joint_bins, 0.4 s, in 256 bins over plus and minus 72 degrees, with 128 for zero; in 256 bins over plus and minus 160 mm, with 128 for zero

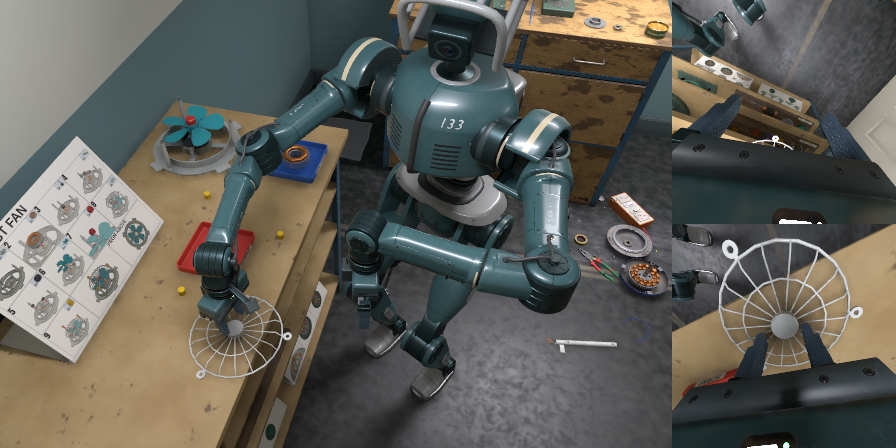R joints 77 12 -75 48 -108 90 -71, 610 -121 62, 0 0 -100, 96 27 0, 47. L joints 94 32 -93 106 -86 89 -157, 424 94 146, -1 0 -100, 78 63 -1, 110. Torso joints 425. Base. Camera 907 468 1065, -48 -45 -75, -66 75 -2

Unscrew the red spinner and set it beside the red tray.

128 128 128 129 128 128 128 108 128 128 128 128 128 128 128 255 128 130 124 117
